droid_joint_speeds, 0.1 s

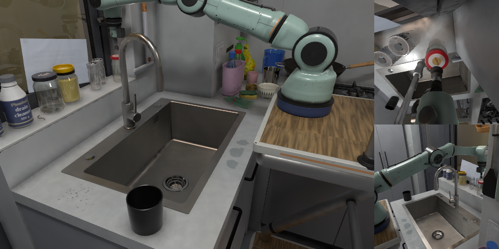R joints 2 67 13 31 -13 81 5, 1034 -111 143, 2 0 -100, 0 -100 0, 0. Camera 283 848 404, 35 -81 -47, -92 -40 0

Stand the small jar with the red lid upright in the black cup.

[0.00, 0.08, -0.01, 0.01, 0.00, -0.10, 0.00, 1.00]
